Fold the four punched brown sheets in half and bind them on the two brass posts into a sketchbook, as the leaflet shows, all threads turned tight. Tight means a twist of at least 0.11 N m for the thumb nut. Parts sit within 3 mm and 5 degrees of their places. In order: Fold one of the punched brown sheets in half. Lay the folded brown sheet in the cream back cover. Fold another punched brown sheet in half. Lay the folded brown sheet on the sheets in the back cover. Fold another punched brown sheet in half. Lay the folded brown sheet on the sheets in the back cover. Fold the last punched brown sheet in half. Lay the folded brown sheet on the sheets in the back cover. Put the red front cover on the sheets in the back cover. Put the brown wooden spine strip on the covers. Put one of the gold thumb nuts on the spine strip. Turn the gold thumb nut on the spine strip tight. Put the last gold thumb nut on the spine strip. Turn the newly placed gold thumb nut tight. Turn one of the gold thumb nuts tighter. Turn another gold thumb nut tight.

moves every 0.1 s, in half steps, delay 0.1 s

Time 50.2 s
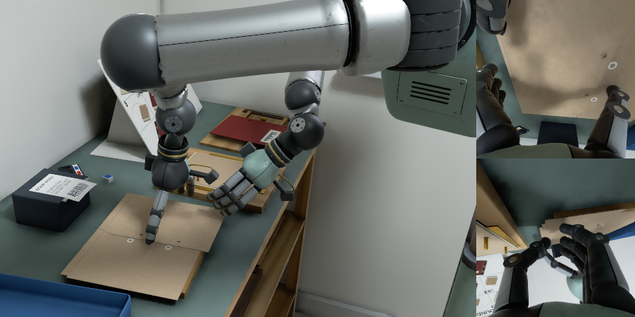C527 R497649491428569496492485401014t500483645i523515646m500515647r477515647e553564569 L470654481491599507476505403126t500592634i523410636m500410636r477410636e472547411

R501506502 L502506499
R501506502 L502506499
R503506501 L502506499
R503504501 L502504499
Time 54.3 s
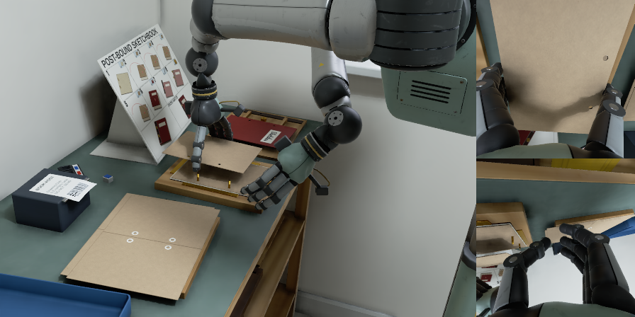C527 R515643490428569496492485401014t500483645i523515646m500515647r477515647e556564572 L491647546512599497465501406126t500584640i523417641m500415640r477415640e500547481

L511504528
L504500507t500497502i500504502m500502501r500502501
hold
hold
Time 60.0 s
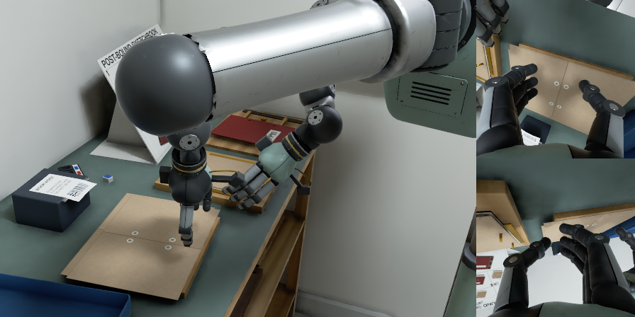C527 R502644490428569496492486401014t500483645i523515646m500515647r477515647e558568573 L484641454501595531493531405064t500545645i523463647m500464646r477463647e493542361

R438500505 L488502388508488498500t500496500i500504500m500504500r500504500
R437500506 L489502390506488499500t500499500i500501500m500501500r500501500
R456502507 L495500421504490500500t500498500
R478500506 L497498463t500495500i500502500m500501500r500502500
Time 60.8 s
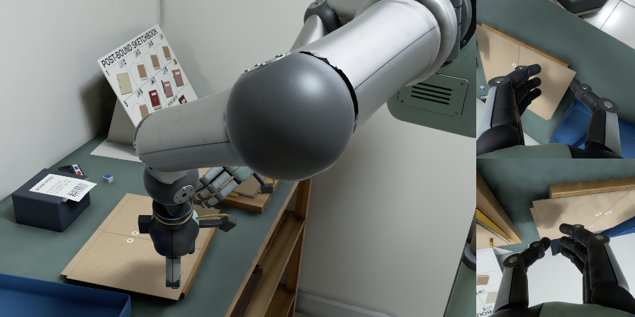C527 R486645492428569495492485401014t500483645i523515646m500515647r477515647e556567570 L480642428499593537503537407049t500534644i523467646m500467646r477467646e513538344

R501524502 L501534497
R498532505500498500500 L500546496
R500524504e491494491 L498542497t500501500
R501512502 L502532499
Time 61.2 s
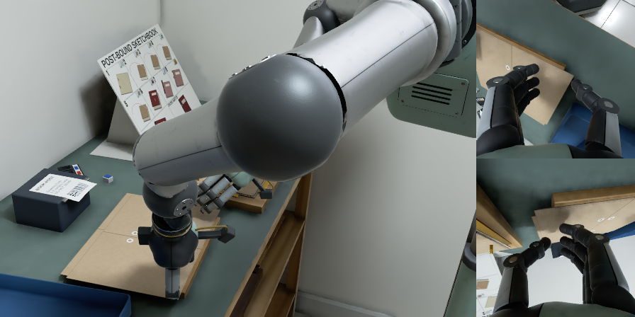C527 R486650492428569495493485401014t500483645i523515646m500515647r477515647e554567569 L479650427499593537503537407053t500536645i523465647m500465646r477466646e509540346

L504526500
Ri500500501 L504516507
L505504518
R503500501 L506494522502500499500
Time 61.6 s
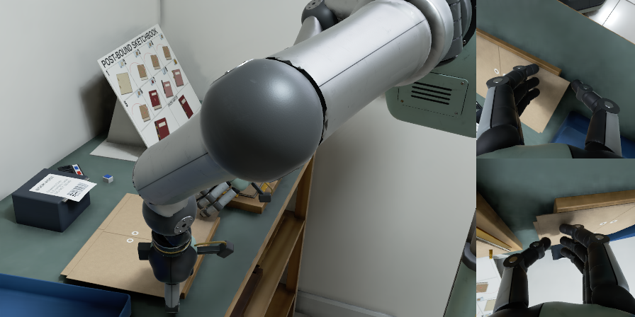C527 R486651492428569495493485401014t500483645i523515646m500515647r477515647e554567569 L480655428498593537503537407053t500536645i523465647m500465646r477466646e507541348

L504480519t500501500
L501458518t500501500
L499440519
Ri500501501 L496428530500502500500
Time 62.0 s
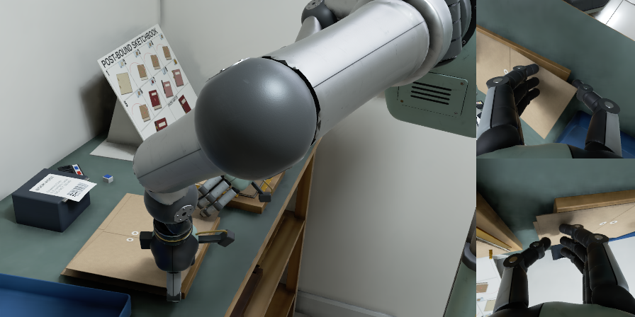C527 R486651492428569494493485401014t500483645i523514646m500515647r477515647e554567569 L480649432499593537503537407054t500537645i523465647m500465646r477466646e507540348

L489420543500506500500
L481420556500508500500
L474424567500510500500
Ri500502500 L473436575500510500500e438488553
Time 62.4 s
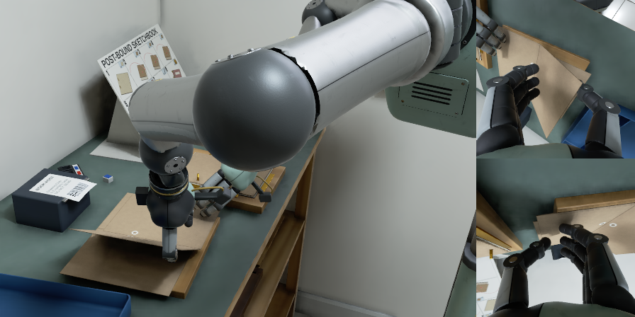C527 R486651492428569495493485401014t500483645i523514647m500515647r477515647e554567569 L476632442501593538499538407054t500537645i523465647m500465646r477466646e502539352

L473446584500512500500e431484566
L475460587500512500500e433486572
L478470592500512500500
L481482598498512501500
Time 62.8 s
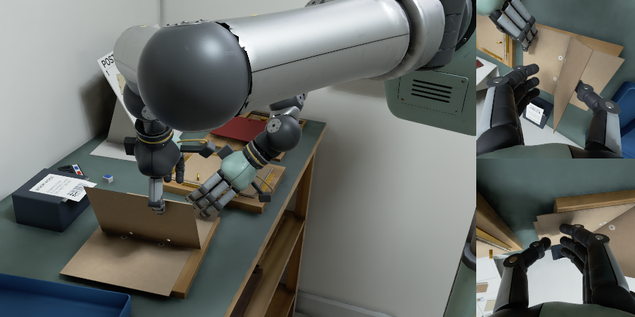C527 R486651492428569495493485401014t500483645i523515646m500515647r477515647e554566569 L470622460504593537491538408054t500537645i523465647m500465646r477466646e488535367

L483494601500512500500
Ri500501501 L485510600500514500500
L486524595501512502500
R504494500 L493530577501508502500e468508582
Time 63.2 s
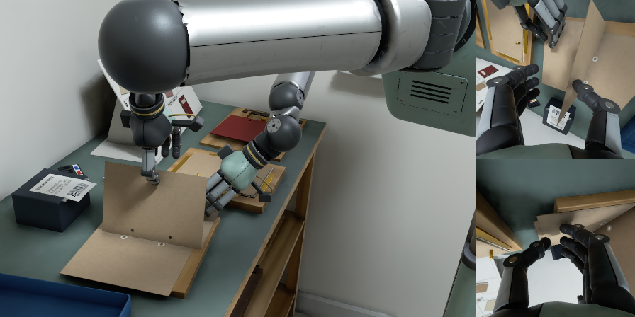C527 R486651492428569495493485401014t500483645i523515646m500515647r477515647e554566569 L466622482508593536482537409054t500537645i523465647m500465646r477465646e476537388

R505484504i500501501 L500526546498504501500e485508554
R510476517 L506518522e493510529
R521476541i500499500 L507514508499500503500
R529480555 L508518509497500504500
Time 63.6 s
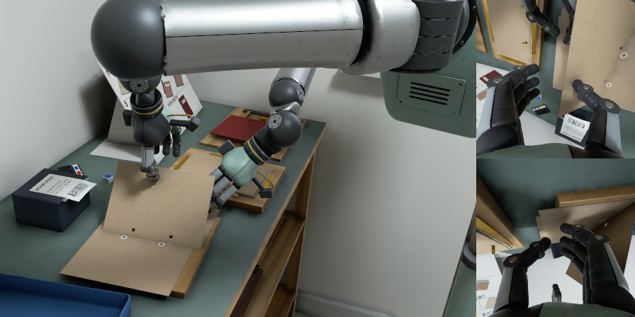C527 R487648495428569495493485401014t500483645i523516647m500515647r477515647e557564573 L466628491509593535479536409054t500537645i523465647m500465646r477465646e474538396

R531484563i500499499 L509534525495500503500
R522486547 L510542534494500501500
R511494524 L509546532494500501500
L508546523494500501500
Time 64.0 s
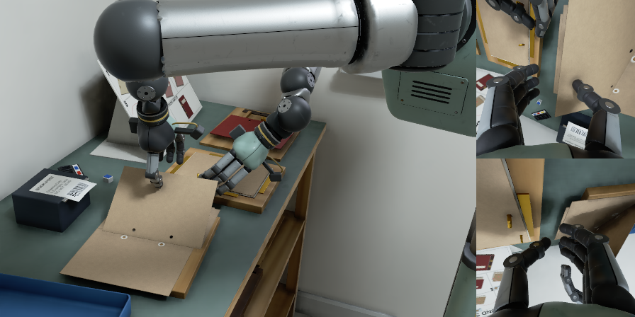C527 R492644506428569495493485401014t500483645i523515646m500515647r477515647e562559581 L467636497508595531479532408054t500537645i523465647m500465646r477465646e472542406

L508546518495500503500
L507546517493500504500
L506548515492498502500e500518548
R500500488e490502490 L504538511
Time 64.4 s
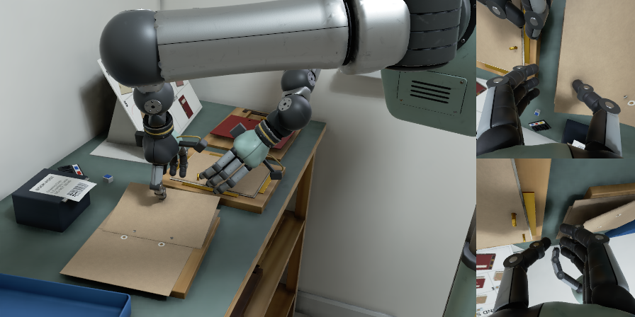C527 R492645506428569495493485401014t500483645i523515646m500515647r477515647e562559581 L468646501507596526478527406054t500537645i523465647m500465646r477465646e472547415

R495502466e478514473 L503516505
R491504448e475526464
R492506445e476528461
R494512460 L500490488498502501500
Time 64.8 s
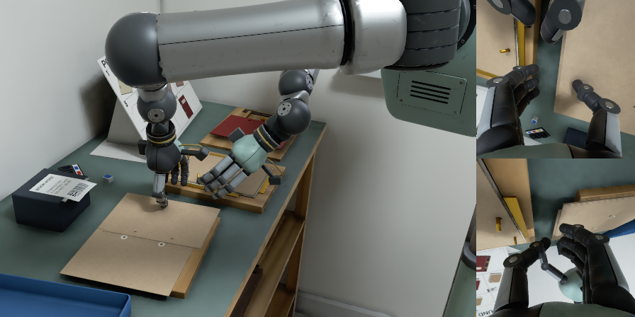C527 R491646498428569495493485401014t500483645i523515646m500515647r477515647e557564574 L468650502506597525479526406054t500537645i523465647m500465646r477465646e472548417

R498520480 L500482470497502502500
R501518493 L496480447
L489490423
L485498408
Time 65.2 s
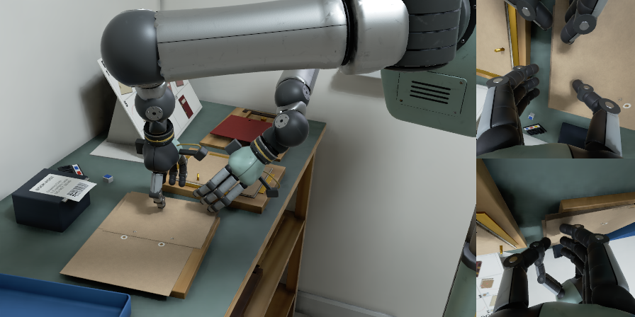C527 R489649494428569495493485401014t500483645i523515646m500515647r477515647e556566571 L467647494505597524478525406054t500537645i523465647m500465646r477465646e473545407

L483502404
L487508423
L494516457e507502476
L501522486e499502503
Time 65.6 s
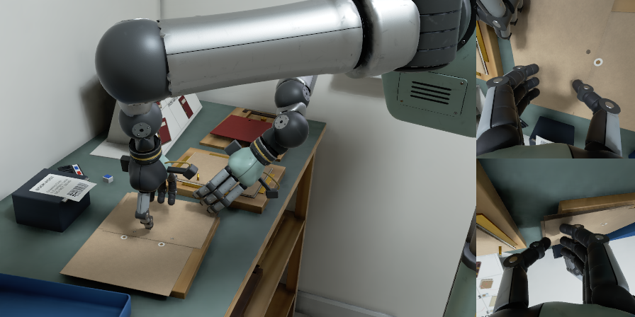C527 R490649494428569495493485401014t500483645i523515646m500515647r477515647e556565571 L463649475506597524478525406054t500537645i523465647m500465646r477465646e475545393

L501524497e499512510
L502520499e499514510
L503518501
hold
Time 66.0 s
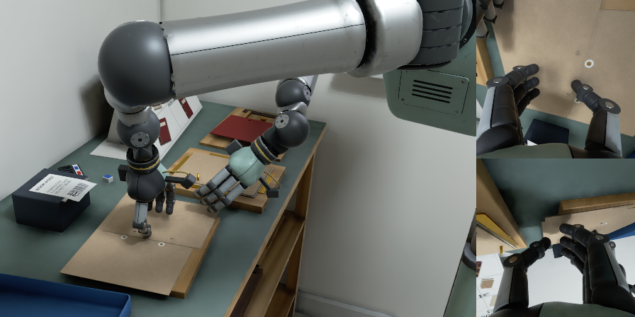C527 R490649494428569495493485401014t500483645i523515646m500515647r477515647e556565571 L463652474505597523478523405051t500534643i523465647m500465646r477465646e475545394

Lt500504502
hold
Lt500505503
L504516503503500498500t500506503
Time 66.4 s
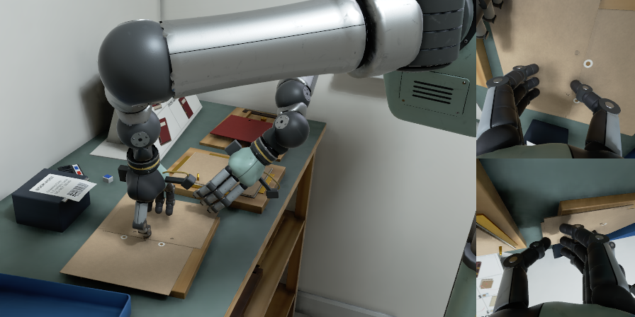C527 R490649494428569495493485401014t500483645i523515646m500515647r477515647e556565571 L463652474505597522478523405051t500534643i523465647m500465646r477465646e475545395

R501500502
Lt500507503
Lt500507503
Lt500508503
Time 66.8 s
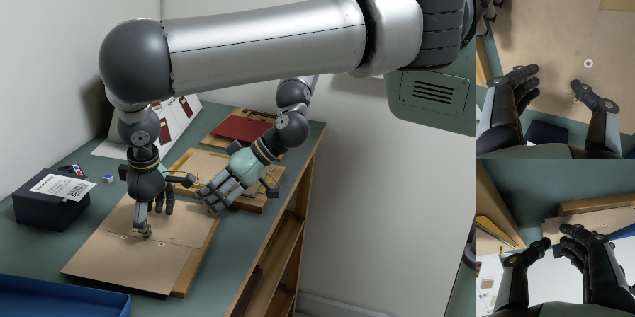C527 R490649494428569495493485401014t500483645i523515646m500515647r477515647e556565571 L463651474505598521478522405051t500534645i523465647m500465646r477465646e475545395

hold
Lt500508502
Lt500509502
hold
Lt500509501
hold
R503498501 L503518498t500509501
R511498499 L503510498t500509501
R517498497 L506506499
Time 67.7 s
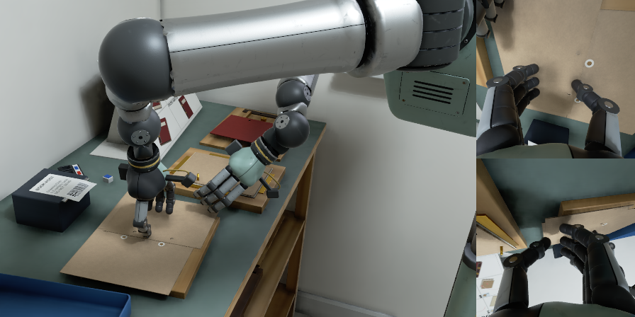C527 R490649494428569495493485401014t500483645i523515646m500515647r477515647e556565572 L463651475505598522478522405053t500536645i523465647m500465646r477465646e475545395

R520496495500502500500 L516504496t500510501
R522496494 L527504492
R522496494 L534506490t500508501
R520496498 L535506489t500506501
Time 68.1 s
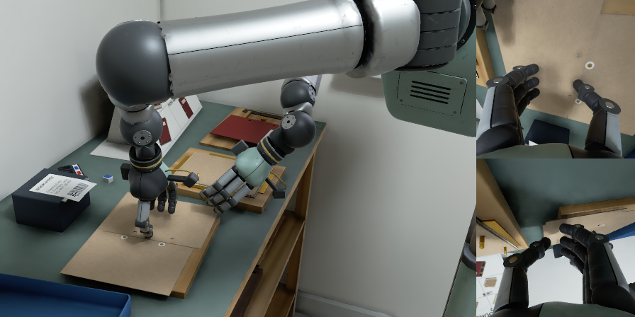C527 R494649493428569495492485401014t500483645i523515646m500515647r477515647e557566572 L466651474505597523478523405057t500540645i523465647m500465646r477465646e476545393

R513496499 L533504493t500502501
L531506494t500500501
L520506495t500499500
Lt500498500
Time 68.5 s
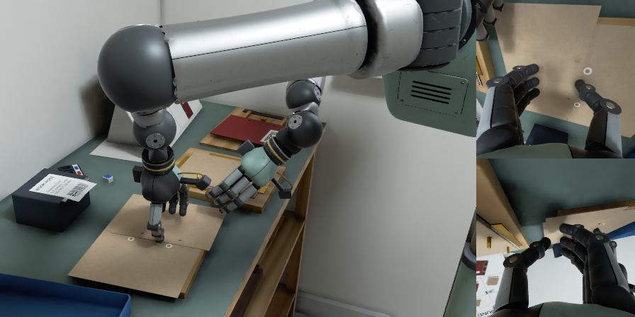C527 R496648493428569495492485401014t500483645i523515646m500515647r477515647e557566572 L471651473505597523478523405058t500541646i523465647m500465646r477465646e476546391

Lt500498500
hold
Lt500499500
Lt500499500
Li500499500m500499500r500499500
L505496504t500504500i500495500m500495500r500495500
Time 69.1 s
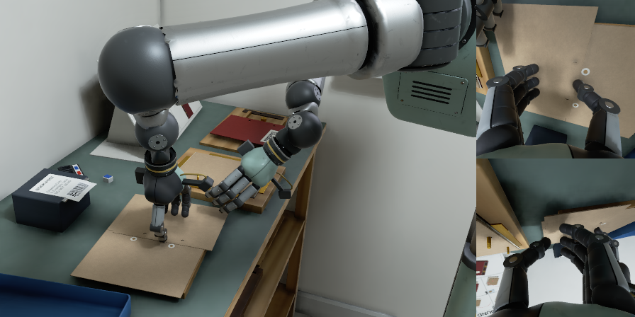C527 R496648493428569495492485401014t500483645i523515646m500515647r477515647e557566572 L472651472505597523478523405055t500538645i523465647m500465646r477465646e476546391

L508486509t500508500i500492500m500492500r500492500
L505480513t500511500i500490500m500490500r500489500
L505480513t500511500i500489500m500489500r500489500
L504484511499500503500t500511500i500488500m500488500r500488500
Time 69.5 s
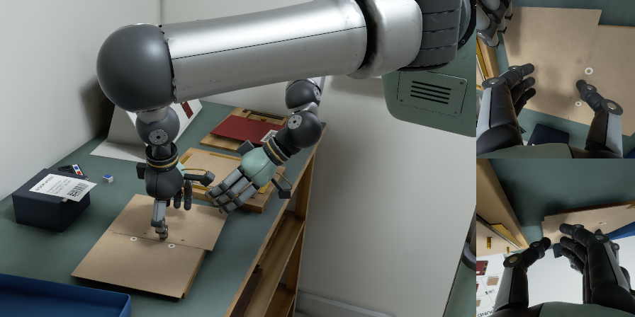C527 R496649493428569495492485401014t500483645i523515646m500515647r477515647e557566572 L472648474506597523478524405074t500547645i523455647m500455647r477455647e476545391

L503492510496500505500t500512500i500488500m500488500r500488500
L500498509496500505500t500513500i500488500m500488500r500488500
L500500509496500505500t500511500i500489500m500489500r500489500
L501500506494500506500t500511500i500489500m500489500r500489500
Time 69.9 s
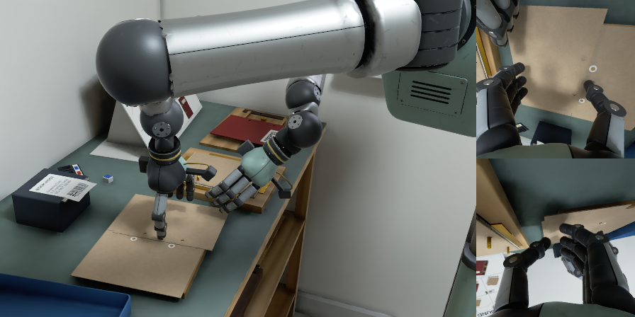C527 R496649493428569495492485401014t500483645i523515646m500515647r477515647e557566572 L472648476503598521478521405102t500560646i523440647m500440647r477440647e475544394

L502500508494500506500t500512499i500490500m500491500r500489500
L500500509494500506500t500513499i500489499m500489499
L500500509494500506500i500489498m500489498r500490498
R508498498 L502502508493500504500t500510497i500489496m500489496r500489496
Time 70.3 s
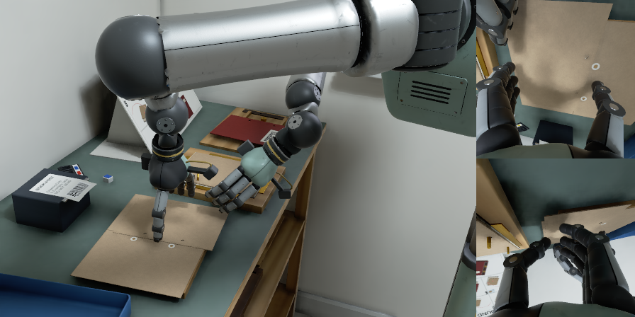C527 R496649493428569495492485401014t500483645i523515646m500515647r477515647e557566572 L472648478499599516477516404126t500574645i523426646m500426646r477428646e474544399

R517496497 L502502508494500506500t500511494i500490494m500489494r500488493e493494533
R517496497 L502502508494500506500t500515491i500489492m500489492r500488492e494496531
L502504508494500506500t500514491i500490493m500490493r500489493e496504530
L502508508494500506500t500509494i500493495m500493495e496504530
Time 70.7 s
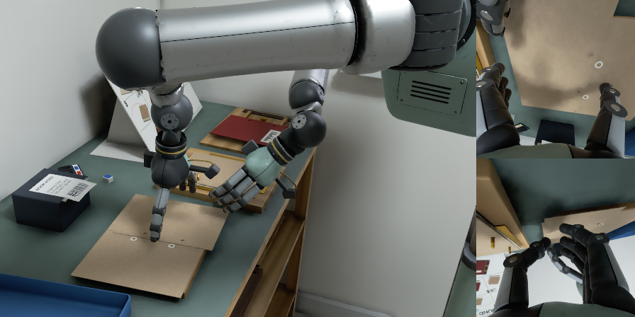C527 R498648492428569495492485401014t500483645i523515646m500515647r477515647e557566572 L472649479495599512476510403126t500587638i523413639m500414638r477413639e473544405

L500510509494500506500
L500512512494500506500
L502516512494500506500t500501499
L503512510
